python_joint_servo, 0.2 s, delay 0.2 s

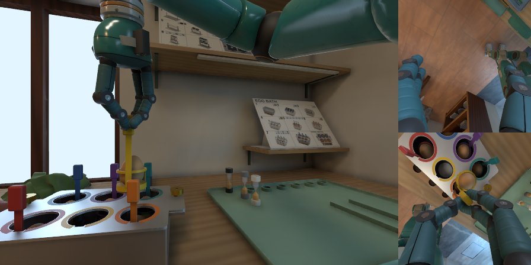R joints 115 69 -68 115 -80 102 -32, 447 -185 249, 17 -13 -98, 24 -95 17, 0, tips 0 -8 144, 12 10 147, -12 -2 142. L joints 125 136 -86 127 -69 105 -71, 246 470 242, 0 0 -100, 0 -100 0, 126, tips 0 75 145, 12 -74 147, -12 -74 147. Torso joints 439. Base. Head -46 0. Camera 167 -65 230, 70 -72 0, -72 -70 0
right.servo_j([2.012, 1.207, -1.190, 2.014, -1.393, 1.772, -0.566])
right.gripper.move(0.000)
right.move_thumb(0.000, -0.008, 0.144)
right.move_index(0.012, 0.010, 0.147)
right.move_middle(-0.012, -0.002, 0.142)
left.servo_j([2.174, 2.371, -1.499, 2.217, -1.197, 1.835, -1.235])
left.gripper.move(0.126)
left.move_thumb(0.000, 0.075, 0.145)
left.move_index(0.012, -0.074, 0.147)
left.move_middle(-0.012, -0.074, 0.147)
torso.move(0.439)
base.move(0.000, 0.000, 0.000)
head.move(-0.802, 0.000)

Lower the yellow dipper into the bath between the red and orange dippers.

right.servo_j([2.032, 1.004, -1.236, 1.922, -1.441, 1.746, -0.446])
right.move_thumb(0.000, 0.009, 0.136)
right.move_index(0.012, -0.013, 0.135)
right.move_middle(-0.012, -0.009, 0.138)
left.servo_j([2.174, 2.371, -1.499, 2.218, -1.196, 1.834, -1.233])
